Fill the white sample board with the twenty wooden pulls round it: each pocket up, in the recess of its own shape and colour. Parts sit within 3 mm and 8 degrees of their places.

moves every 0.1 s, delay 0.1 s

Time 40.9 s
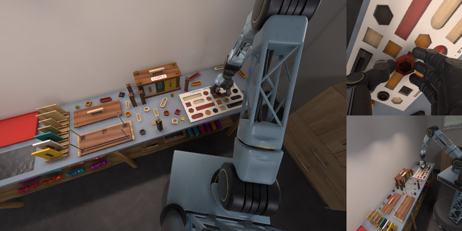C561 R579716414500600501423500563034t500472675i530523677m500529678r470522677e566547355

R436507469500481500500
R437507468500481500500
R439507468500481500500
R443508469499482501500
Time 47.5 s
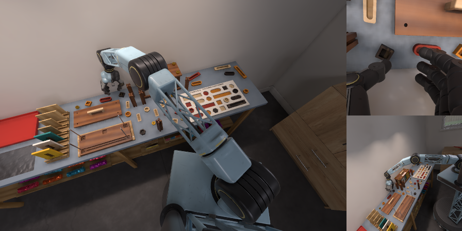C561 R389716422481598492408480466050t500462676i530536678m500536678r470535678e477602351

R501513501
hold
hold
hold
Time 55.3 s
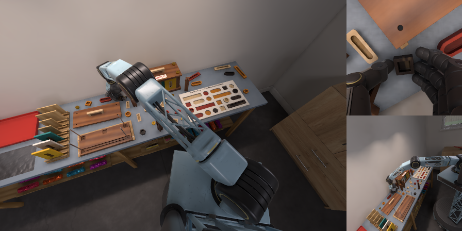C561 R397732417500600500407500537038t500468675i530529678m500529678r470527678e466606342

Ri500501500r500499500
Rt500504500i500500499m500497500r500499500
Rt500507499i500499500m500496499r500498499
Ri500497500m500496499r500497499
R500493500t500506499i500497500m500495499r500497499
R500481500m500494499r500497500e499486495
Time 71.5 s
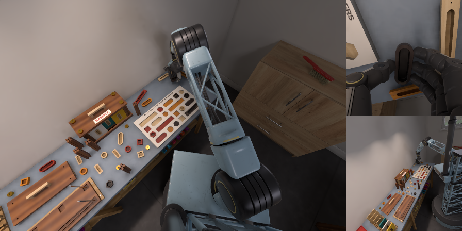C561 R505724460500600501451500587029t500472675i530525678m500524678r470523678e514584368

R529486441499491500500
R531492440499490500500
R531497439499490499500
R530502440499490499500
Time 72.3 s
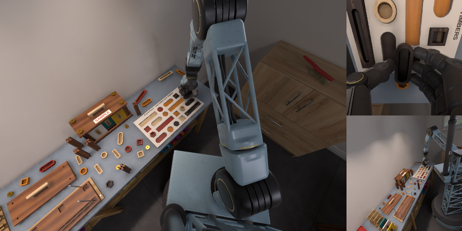C561 R528720415500600502431499572029t500472675i530525678m500524678r470523678e529552355

R506513488
R502511497
R500506500
hold
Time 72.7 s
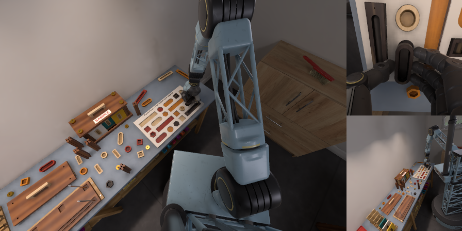C561 R531725409500600500428500569029t500472675i530525678m500524678r470523678e532552356

hold
R499502501500498500500
R497503501500497500500
R498504501
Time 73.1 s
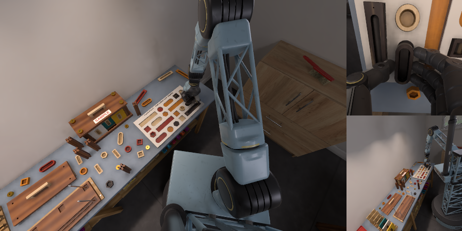C561 R531725409500600500427500569029t500472675i530525678m500524678r470523678e532553356

R499503501
hold
hold
hold
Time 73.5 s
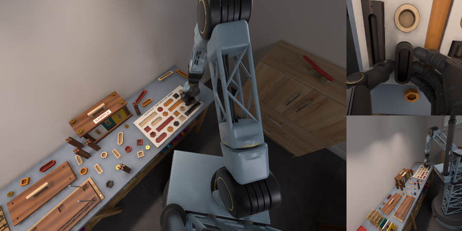C561 R531727409500600500426500567029t500472675i530525678m500524678r470523678e532554357

Rt500504499i500498499m500497499r500498499
R501500499t500501500i500499500m500499500r500499500
Rt500499500i500501500m500501500r500501500
Ri500501500
Rt500499500i500502500m500501500r500501500
R500499500t500499500m500502500r500502500
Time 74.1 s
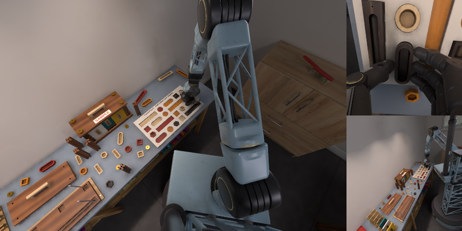C561 R531727409500600500426500568032t500470676i530526678m500525678r470524678e532554357

Rt500497500i500503500m500503500r500503500
Ri500503500m500503500r500503500
Rt500498500i500503500m500504500r500505500
hold
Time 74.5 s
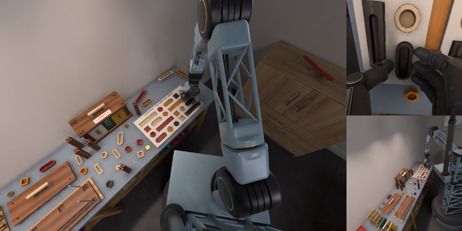C561 R531727409500600500426500568036t500468676i530528678m500528678r470527678e532554357

hold
R500491500t500498500i500503500m500503500r500504500e496493494
R501482502501501500500t500495500i500506500m500506500r500507500
R504480508501506500500t500495500r500506500
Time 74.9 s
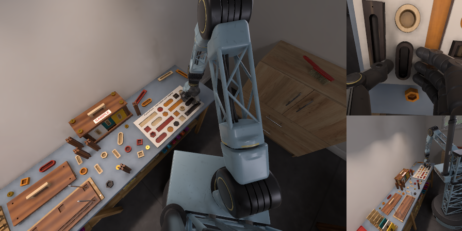C561 R531726409500600500426500568040t500467676i530531678m500531678r470531678e531553356

R509487516500512500500
R516493528499521500500r500501500
R520496535499527500500
R522500539500530500500
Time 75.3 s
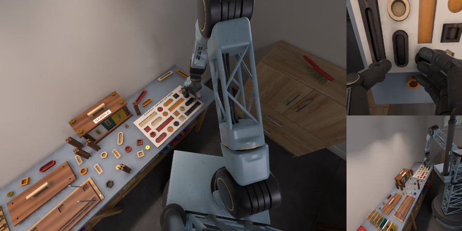C561 R534720415500600500438500578050t500463676i530536678m500536678r470536678e531551355

R522505539501530500500
R519507534501526500500
R514507525501520500500
R508510514500511500500
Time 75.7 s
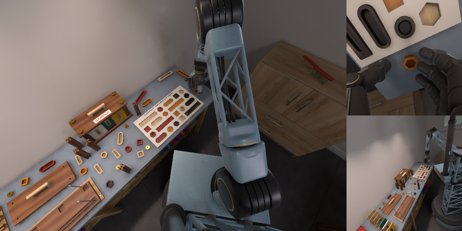C561 R542721430500600500474500596050t500462676i530536678m500536678r470536678e530560360

R504511507500505500500
R502509502
hold
hold
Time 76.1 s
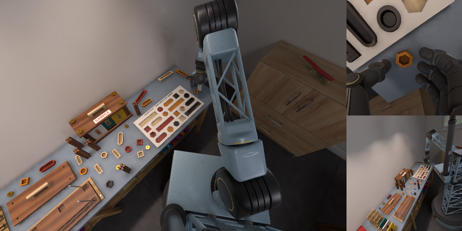C561 R544725434500600500484500599050t500462676i530536678m500536678r470536678e530565363

hold
hold
R500503499
R500507500
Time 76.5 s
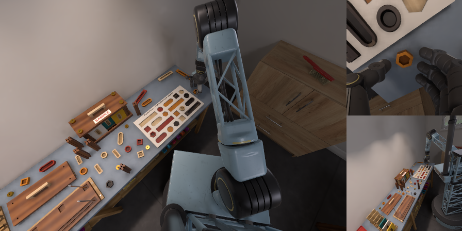C561 R544725434500600500484500599050t500462676i530536678m500536678r470536678e530565364

R500511500
R500512500
R499511500
R500510500
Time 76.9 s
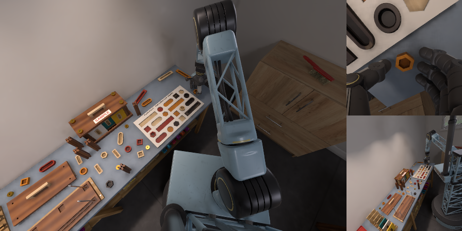C561 R544729434500600500484500599050t500462676i530536678m500536678r470536678e530567365

R500507500
R500505500
R500502500
Re496501500
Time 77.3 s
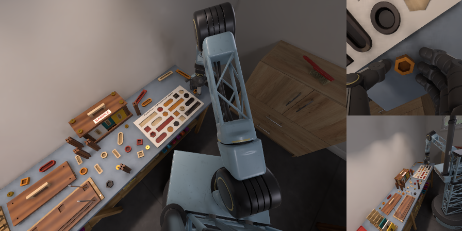C561 R544732434500600500484500599050t500462676i530536678m500536678r470536678e530570366

hold
hold
hold
Rt500504500i500497500m500496500r500496500
Rt500507500i500493500m500493500r500493500
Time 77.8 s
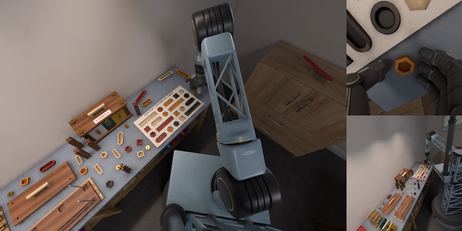C561 R544732434500600500484500599050t500462676i530536678m500536678r470536678e529570366

Rt500510500i500490500m500489500r500490500
R500500500t500502500i500499500m500499500r500499500
Rt500505499i500498499m500497499r500498499
Rt500507498i500498499m500497499r500497499
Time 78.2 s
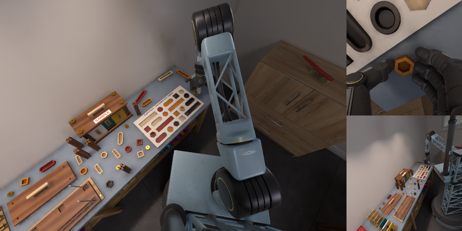C561 R544732434500600500484500599037t500469676i530529678m500529678r470529678e529570366

R500494500i500496499m500495499
R500485499
R495477495501498500500i500498500m500494499r500498500
R487475488500494500500i500498500
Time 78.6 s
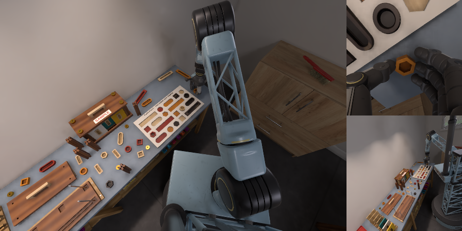C561 R544729434500600500484500599034t500472675i530527677m500530678r470526677e529568365

R474476478500490500500
R462478467500486500500m500493498r500499500
R454482459500483499500
R451486456499482499500
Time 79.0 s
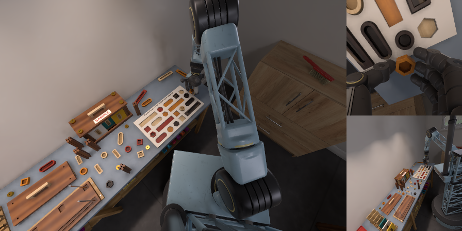C561 R533719424500600501469499595034t500472675i530525677m500530678r470525677e526557358

R449492455499481500500
R449497454499481500500
R449500454499481500500e474488478
R448504454499481500500
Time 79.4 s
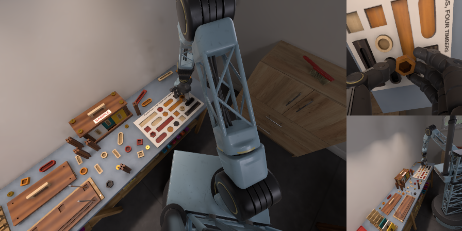C561 R513717406500600501445499584034t500472675i530525677m500529678r470525677e517548348

R449508456500482500500
R452510457500482500500
R459511463499484500500
R467511471499488500500
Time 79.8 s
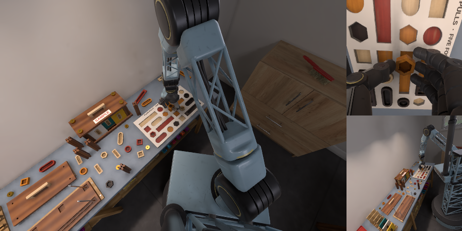C561 R493719388500600501426499567034t500472675i530525677m500529678r470525677e506545340

R481512481499493500500
R491513491
R498511498500499501500
R500506501
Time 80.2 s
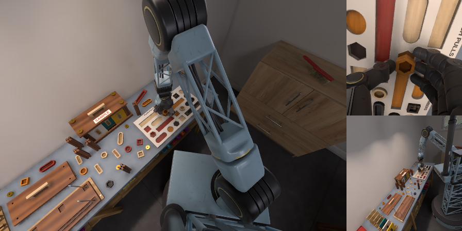C561 R486724381501600500420500560034t500472675i530525677m500529678r470525677e500548338

hold
hold
R499502500500502500500
R498505500500504500500
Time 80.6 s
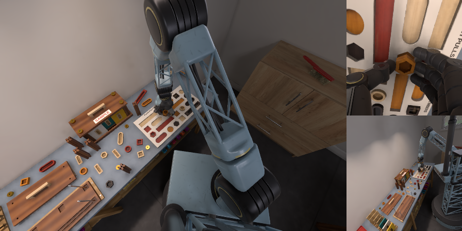C561 R486725381500600500420500560034t500472675i530525677m500529678r470525677e501549340

R498506500500504500500
R500505500
hold
hold
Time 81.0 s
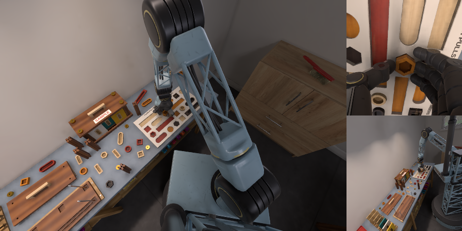C561 R485727381500600500423500563034t500472675i530525677m500529678r470525677e499550340

hold
Rt500503500m500495499
Rt500501500m500498500
Rt500499500m500501500
Ri500501500r500501500
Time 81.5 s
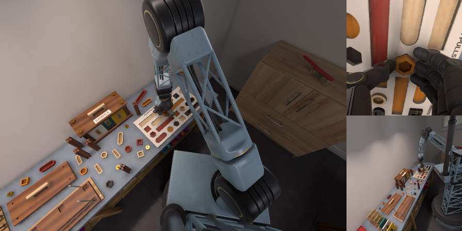C561 R485727381500600500423500563035t500471676i530525677m500530678r470525677e500551340

Rt500499500i500502500m500501500r500502500
R500499500t500499500m500501500
Rt500497500i500504500m500503500r500504500
hold
Rt500497500i500504500r500504500
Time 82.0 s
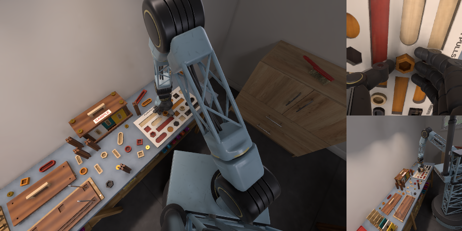C561 R485727381500600500423500563040t500469675i530528677m500532678r470527677e500550340

Rt500497500m500500499r500504500
Ri500503501m500499500r500503501
R500495500t500496500i500504501m500501500r500504501
R500485499500499500500t500496500i500505501m500503500r500504501
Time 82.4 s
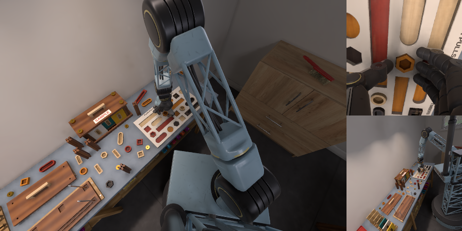C561 R485727381500600500423500563043t500466676i530531678m500533678r470532678e500550340

R498479490500495500500
R494481476500489500500
R486484460500480500500
R478485448500472499500t500499500r500501500
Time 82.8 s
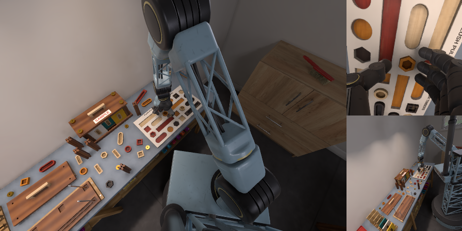C561 R484720375500600500417500555050t500463676i530535678m500536678r470535678e501545335

R471484440500466499500
R466485440500464499500e483482463
R463487443500464500500e482485464
R460488446499464500500
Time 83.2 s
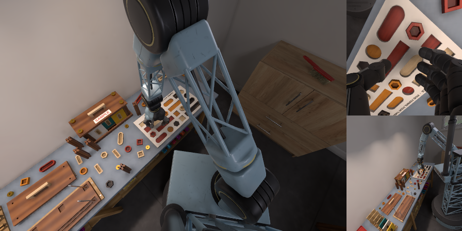C561 R472714352500600501401500511050t500462676i530535678m500536678r470535678e497536322

R456490449499464500500
R452491452499464500500
R449493456500464500500
R445495460500464500500
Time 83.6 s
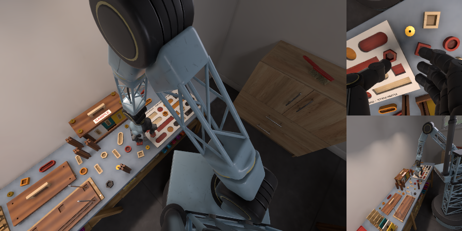C561 R455710332500600501408500462050t500462676i530535678m500536678r470535678e490533309

R443498464500467500500
R441502468499472500500
R439507471499480500500e470519488
R436514475499489500500
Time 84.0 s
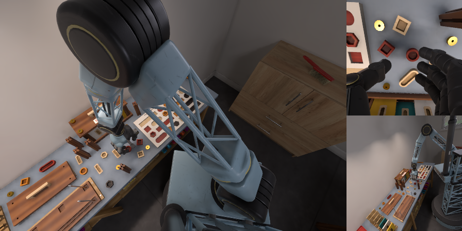C561 R432710318500600501433501426050t500462676i530535678m500536678r470535678e481535302

R432520477
R431523480
R437522485
R447518490
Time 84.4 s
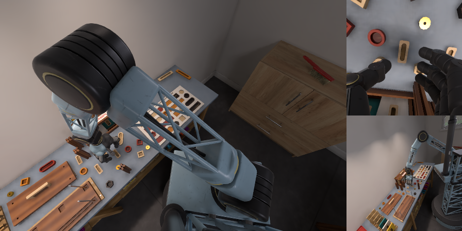C561 R405718308501600500437501422050t500462676i530536678m500536678r470535678e466548297

R463516496
R480515500
R493512500
R499506501
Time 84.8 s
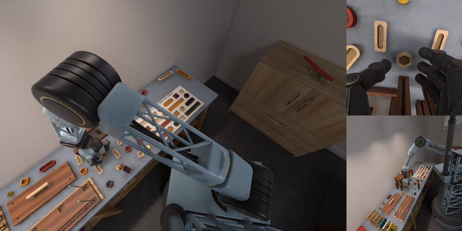C561 R392725306501600500437501422050t500462676i530536678m500536678r470535678e456559295

hold
hold
R500499500
hold
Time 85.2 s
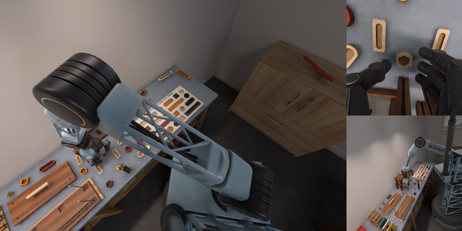C561 R391725306500600500437500422050t500462676i530536678m500536678r470535678e456561295

hold
hold
R501499500
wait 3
R500504501
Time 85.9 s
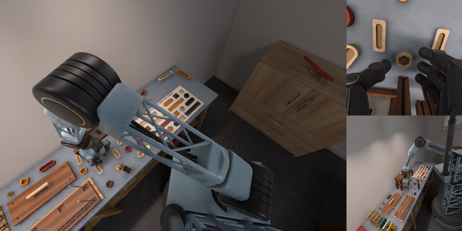C561 R392725306500600500437500422050t500462676i530536678m500536678r470535678e456560295

R500509501501501500500
R501514501
R501514500500502500500
R501512500
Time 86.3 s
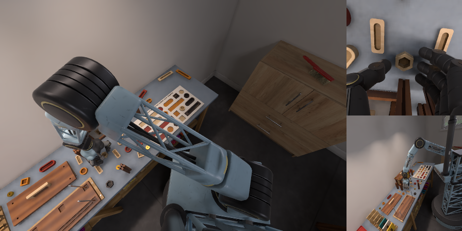C561 R392729307500600501436501423050t500462676i530536678m500536678r470535678e454562295

R500508500
R500504500
hold
hold
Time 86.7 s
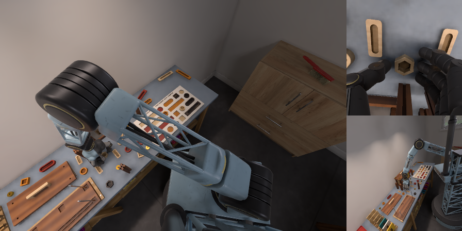C561 R392732307500600500435500424050t500462676i530536678m500536678r470535678e453565296

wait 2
Rt500503500i500496500m500497500r500496500
Rt500506500i500493500m500493500r500492500
Rt500510500i500490500m500490500r500489500
Rt500510500i500495500m500494500r500494500
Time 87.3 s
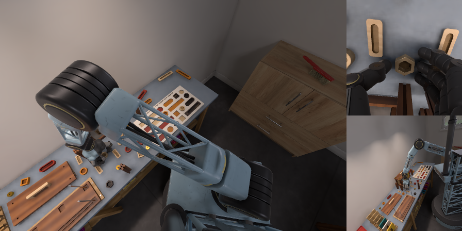C561 R392732307500600500435500424046t500464676i530533678m500534678r470533678e453565296

Rt500504500i500495500m500495500r500495500
Rt500499500i500499500m500499500r500499500
Rt500502499i500498499m500497499r500498499
Rt500505498i500498499m500495499r500497499
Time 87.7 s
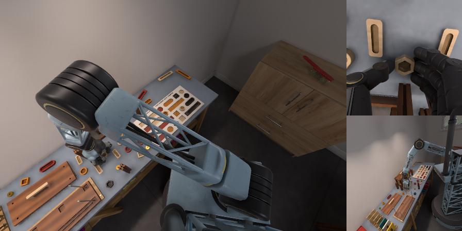C561 R392732307500600500435500424036t500470676i530526678m500529678r470525678e453565296

R500492500t500506498m500496499
R500480500t500506499i500498500m500495499
R500462500r500498500e515473493
R501446499i500498500m500494499
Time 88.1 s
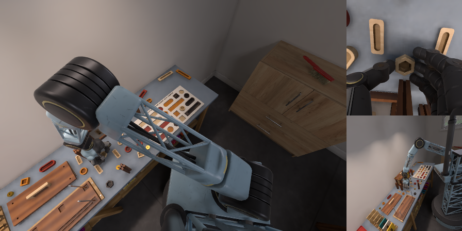C561 R392727307500600500435500424034t500472675i530524677m500529678r470523677e454563295

R502433500t500505499m500493499r500498500
R504427501500501500500i500498500m500492498
R507427504500503500500t500505499
R510430505500505500500
